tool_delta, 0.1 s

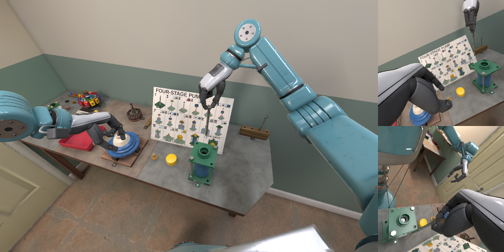R 71 308 400, 0 100 0, -93 0 -38, 4, tips 16 34 124, 16 60 125, 7 45 62. L -214 344 268, 33 94 -8, -23 0 -97, 15, tips 15 -26 125, 15 -68 126, 7 -44 74. Base. Camera 684, 0 72 70, 100 0 0

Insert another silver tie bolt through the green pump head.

R499519500500500486496t501512497i502490497m500500500 L500500500500500500499t500500500i500500500m500500500
